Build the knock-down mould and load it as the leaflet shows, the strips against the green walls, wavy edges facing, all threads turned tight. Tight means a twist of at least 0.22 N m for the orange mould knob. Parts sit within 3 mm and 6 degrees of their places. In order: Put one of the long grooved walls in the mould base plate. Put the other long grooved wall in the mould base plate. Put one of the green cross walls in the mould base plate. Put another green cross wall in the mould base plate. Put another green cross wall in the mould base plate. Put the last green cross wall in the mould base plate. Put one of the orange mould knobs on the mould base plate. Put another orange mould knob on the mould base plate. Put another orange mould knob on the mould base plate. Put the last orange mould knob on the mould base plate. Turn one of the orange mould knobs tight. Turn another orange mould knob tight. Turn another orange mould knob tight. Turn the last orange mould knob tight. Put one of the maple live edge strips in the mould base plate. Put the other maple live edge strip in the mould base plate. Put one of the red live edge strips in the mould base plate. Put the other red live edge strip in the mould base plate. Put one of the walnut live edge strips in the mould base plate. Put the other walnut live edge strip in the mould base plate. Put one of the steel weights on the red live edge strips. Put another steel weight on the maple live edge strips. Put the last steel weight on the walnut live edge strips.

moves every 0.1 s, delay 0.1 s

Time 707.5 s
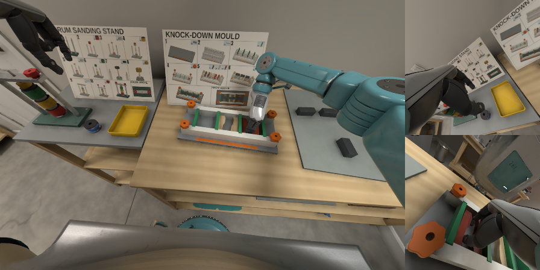C555 R552606333500600500463500407016t515525625i515568625m507543574e585545296 L418540332500600501517501401026t515482624i515424625m506457574e372525264

R504500499
R503500499
R501499500
R498499501
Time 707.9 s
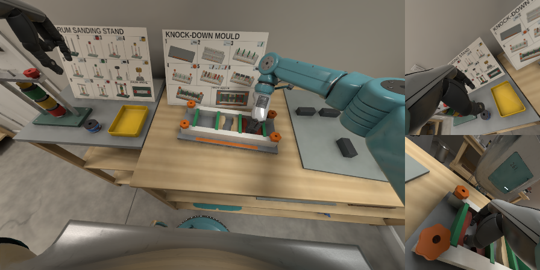C555 R553607333500600500463500407016t514525624i515568625m507543574e587545295 L418540332500600501517501401026t515482624i515424625m506457574e372525264

R496495501t501500500
R497488500
R498483500
R499480500
